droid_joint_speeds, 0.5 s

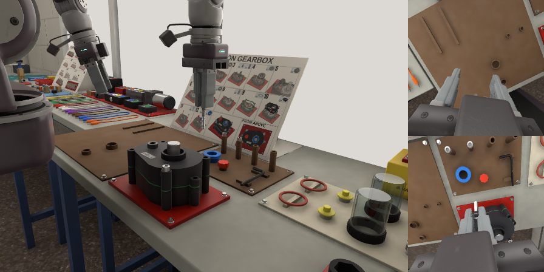R joints -6 19 20 99 -1 43 6, 449 -151 1050, 1 -1 -100, 1 -100 1, 11. L joints 9 -6 35 120 34 22 -76, 374 192 1047, 24 -17 -95, -59 -80 -1, 57. Torso joints 771. Base. Camera 13 -607 1168, 66 69 -30, 73 -69 3

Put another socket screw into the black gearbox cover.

[-0.29, -0.38, 0.16, 0.49, 0.00, -0.26, 0.29, 1.00, 0.00, 0.01, 0.00, 0.00, 0.00, 0.00, 0.00, 0.40, 0.000, 0.000, 0.000, 0.000]
